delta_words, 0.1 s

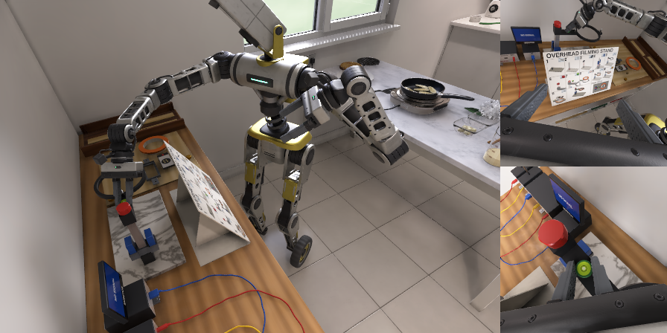R -425 600 583, -3 80 -60, -100 0 5, 24. L 76 404 665, -80 59 9, 6 -8 100, 110. Base. Camera 849, -3 64 77, 100 5 0

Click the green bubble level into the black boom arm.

R up 5 away 1 tipaway 0 close 24 L right 1 away 1 tipaway 0 B500500500
